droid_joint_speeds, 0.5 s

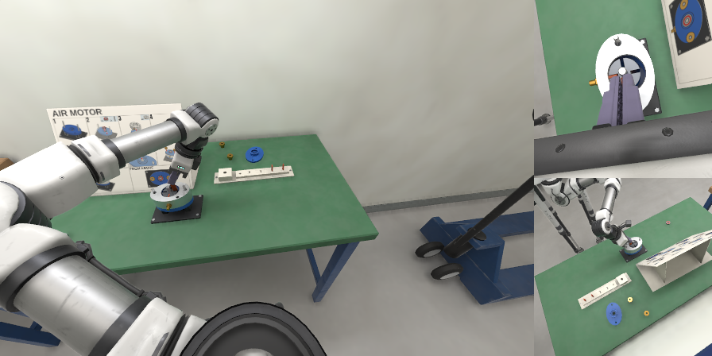R joints -64 110 91 107 98 106 -128, 715 203 143, 1 57 -82, 100 -3 0, 2. Torso joints 601. Camera 252 -13 547, 72 -12 -69, -16 -99 0

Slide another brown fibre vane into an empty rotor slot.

[0.00, -0.03, 0.04, 0.02, 0.03, -0.03, -0.03, 1.00, 0.000]
